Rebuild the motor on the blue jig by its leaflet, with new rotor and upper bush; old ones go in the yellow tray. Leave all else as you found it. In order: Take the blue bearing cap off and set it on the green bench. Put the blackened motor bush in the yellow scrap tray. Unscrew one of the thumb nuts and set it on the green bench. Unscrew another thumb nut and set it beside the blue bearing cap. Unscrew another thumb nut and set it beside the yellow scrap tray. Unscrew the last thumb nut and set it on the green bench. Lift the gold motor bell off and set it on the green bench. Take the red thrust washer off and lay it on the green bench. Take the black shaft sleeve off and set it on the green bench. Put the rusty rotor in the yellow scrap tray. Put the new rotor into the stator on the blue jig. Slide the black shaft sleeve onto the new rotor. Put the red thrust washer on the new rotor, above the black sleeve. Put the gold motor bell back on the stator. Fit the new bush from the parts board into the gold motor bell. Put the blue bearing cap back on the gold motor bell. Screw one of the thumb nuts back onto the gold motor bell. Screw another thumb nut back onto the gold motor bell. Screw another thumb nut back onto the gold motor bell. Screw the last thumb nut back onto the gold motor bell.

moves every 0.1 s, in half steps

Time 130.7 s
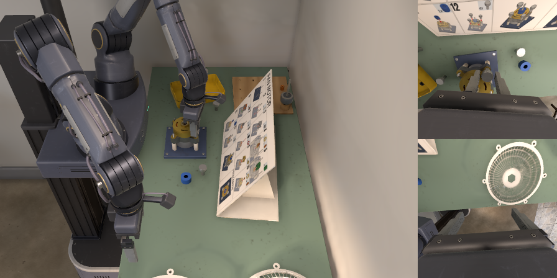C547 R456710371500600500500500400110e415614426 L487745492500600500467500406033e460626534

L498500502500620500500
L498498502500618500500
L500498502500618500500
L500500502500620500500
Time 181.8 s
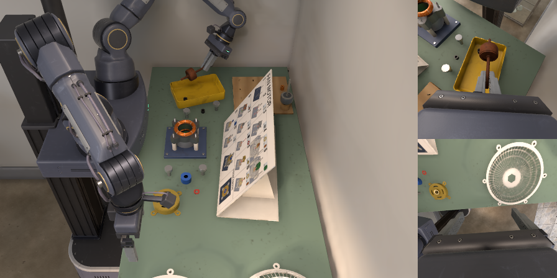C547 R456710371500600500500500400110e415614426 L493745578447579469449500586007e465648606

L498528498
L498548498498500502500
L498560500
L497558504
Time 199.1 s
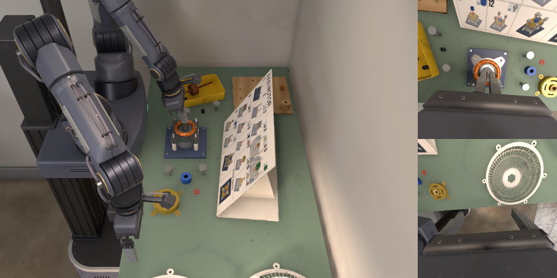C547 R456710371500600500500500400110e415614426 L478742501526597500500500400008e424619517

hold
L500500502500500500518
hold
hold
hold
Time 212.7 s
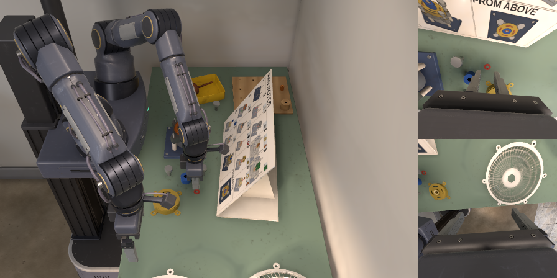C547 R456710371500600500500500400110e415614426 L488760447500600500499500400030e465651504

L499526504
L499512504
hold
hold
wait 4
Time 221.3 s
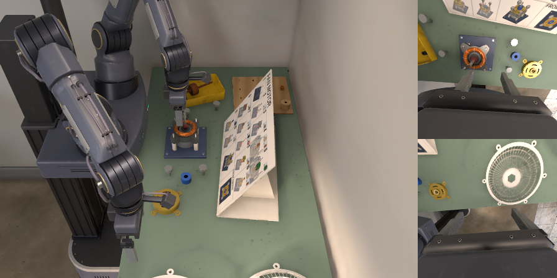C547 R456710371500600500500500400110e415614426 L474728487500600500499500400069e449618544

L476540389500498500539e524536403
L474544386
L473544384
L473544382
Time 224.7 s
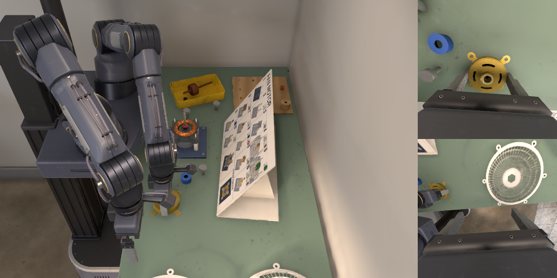C547 R456710371500600500500500400110e415614426 L464769436500600500500500400084e452656491

L500500502500500500490
hold
hold
hold
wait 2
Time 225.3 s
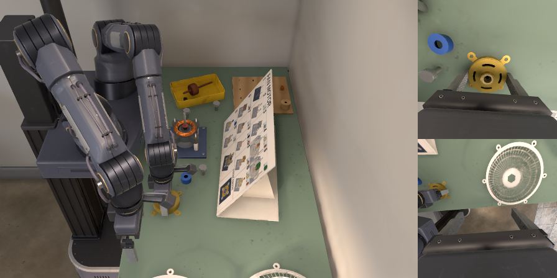C547 R456710371500600500500500400110e415614426 L464769436500600500500500400084e452656491

L498482502
L499460504
L500430518
L504410540e504432552
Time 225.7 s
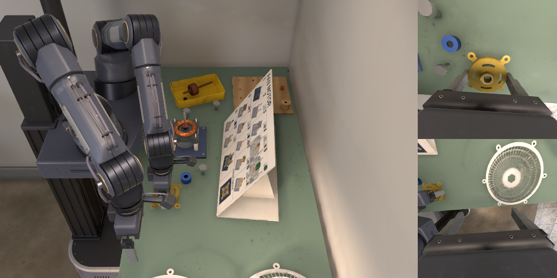C547 R456710371500600500500500400110e415614426 L464759438500600500500500400084e452650495

L512406570e509420573
L519422598
L520430610
L523430615
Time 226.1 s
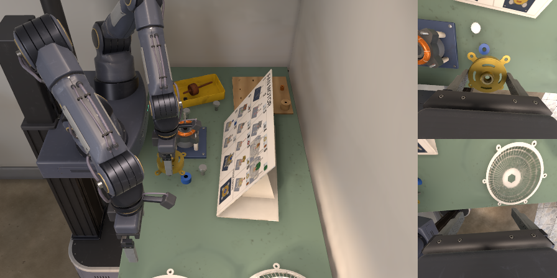C547 R456710371500600500500500400110e415614426 L468741459500600499500499400084e453633513

L521434615
L521436615
L521434615
L522436613
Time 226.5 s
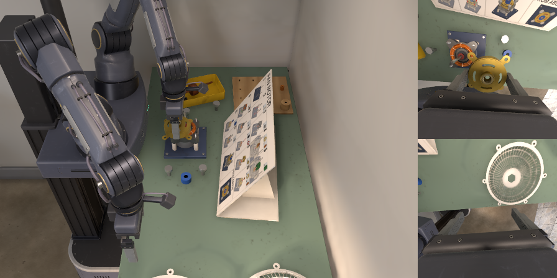C547 R456710371500600500500500400110e415614426 L473728483500600499500499400084e451620536

L518446602
L514462589
L511494566
L508524542
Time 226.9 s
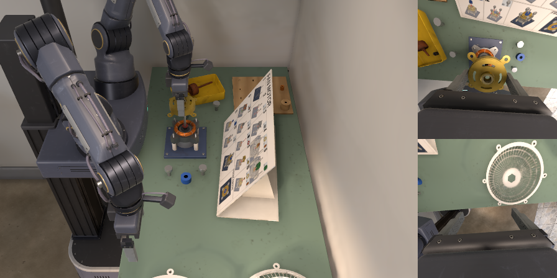C547 R456710371500600500500500400110e415614426 L476723499500600500500500400084e446615553

L503534523
L500528510
L499514504
hold
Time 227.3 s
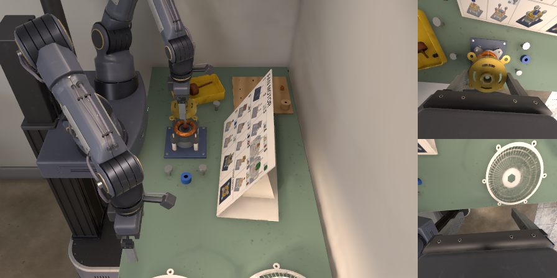C547 R456710371500600500500500400110e415614426 L477728501500600500500500400084e448616551

hold
L498498502
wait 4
L498516502
L500532502500502500500
L499538504
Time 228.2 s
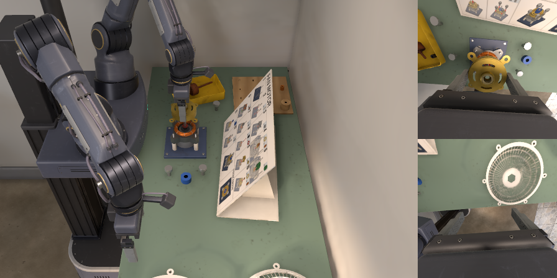C547 R456710371500600500500500400110e415614426 L477732501500600500499500400084e451617549

L497536504
L498528502
L498520502
hold
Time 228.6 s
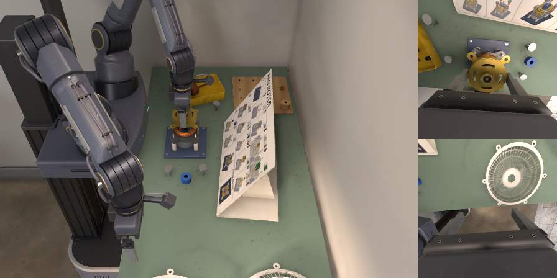C547 R456710371500600500500500400110e415614426 L477739501500600500499500400084e454620546

hold
hold
hold
L500514502
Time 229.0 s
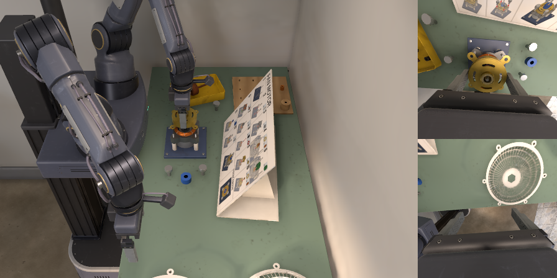C547 R456710371500600500500500400110e415614426 L477739501500600500499500400084e454620545

L498528502
L498534502
L498530502
L497524504
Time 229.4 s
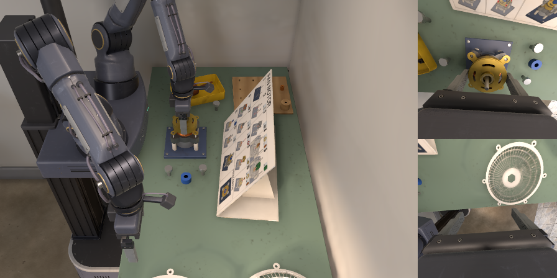C547 R456710371500600500500500400110e415614426 L477746501500600500499500400084e457623541

L497516504
L500508502
hold
hold
hold
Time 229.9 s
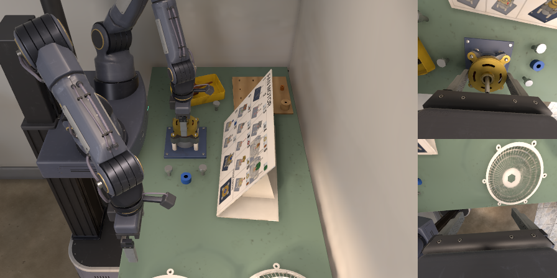C547 R456710371500600500500500400110e415614426 L477748501500600500499500400084e458624539

L498504502
L498510502
L500510502
L500508502
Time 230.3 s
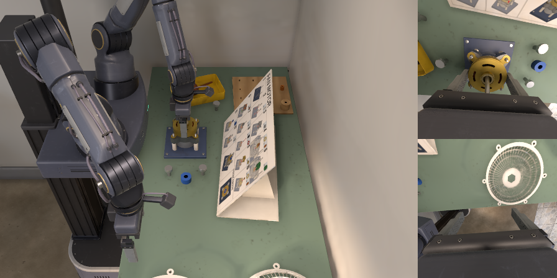C547 R456710371500600500500500400110e415614426 L477750501500600500499500400084e459624538

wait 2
L498500502
hold
L498500502498500498518
hold
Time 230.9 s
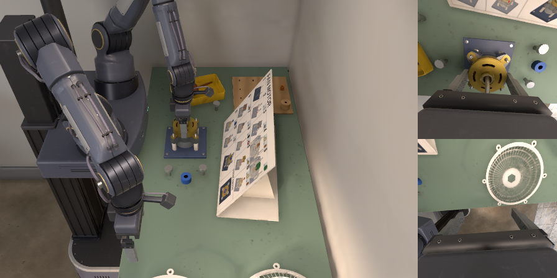C547 R456710371500600500500500400110e415614426 L477750501500600500499500400085e459625538

hold
L498500502500500500500
hold
hold
L500482502
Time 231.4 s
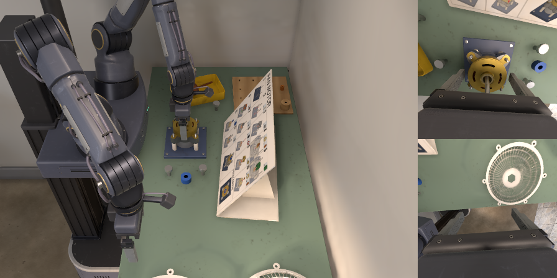C547 R456710371500600500500500400110e415614426 L477750501500600500499500400102e459625538

L500460502e488484530
L498430502e473472552
L499404504500500500460
L500400512500502500460
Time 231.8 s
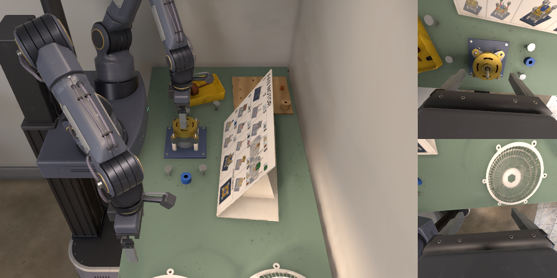C547 R456710371500600500500500400110e415614426 L477734502500600500499500400102e453619547

L503412527500500498460
L511446555500500498500
L517482585500500498500
L522506611501500496460
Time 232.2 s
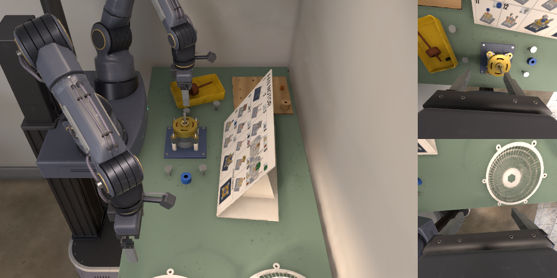C547 R456710371500600500500500400110e415614426 L480725515502600500499500400069e444615561

L526518622501500496460
L529524625501500494468
L533524625500500492500
L542524621500500492500
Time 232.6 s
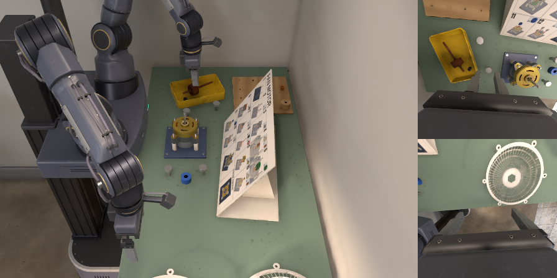C547 R456710371500600500500500400110e415614426 L487730542507600499499499400030e440615573

L553526617502500492500
L570528608502500490500
L580528598500500490500
L595528585500498490500
